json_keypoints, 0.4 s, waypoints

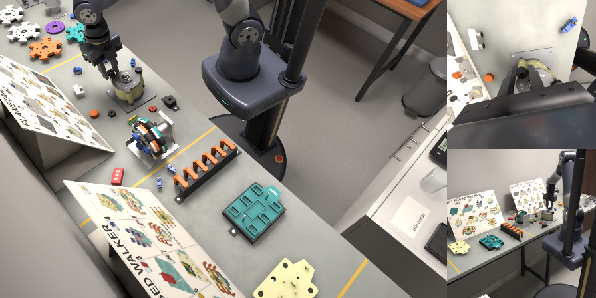R 463 -161 959, 0 0 -100, -95 -30 0, 32. Base. Camera 627 627 1669, -35 -41 -84, -81 58 6
{"arm": {"points": [463.6, -161.7, 1079.1, 487.8, -153.7, 959.0, 438.6, -169.3, 959.1]}, "base": [0.0, 0.0, 0.000]}

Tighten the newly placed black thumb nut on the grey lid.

{"arm": {"points": [463.4, -161.5, 1079.7, 473.5, -138.1, 959.7, 452.5, -185.2, 959.8]}, "base": [0.0, -0.1, 0.000]}
